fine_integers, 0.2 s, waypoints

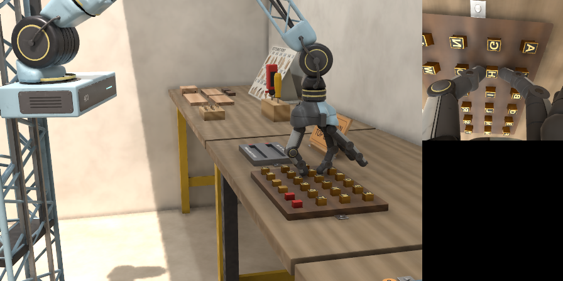R 760 -53 24, -1 0 -100, 96 28 -1, 22, tips 0 -24 176, 30 125 157, 0 21 178, -30 125 157. Camera 630 -1322 402, -10 97 -23, 99 9 -3
75959,-5282,2355,-18813,-25090,79,2159,0,-2386,17573,3035,12488,15662,0,2102,17804,-3034,12486,15664

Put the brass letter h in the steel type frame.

75968,-5279,2247,-18813,-25094,76,312,0,-1886,17573,3034,12497,15652,0,1602,17804,-3034,12495,15654
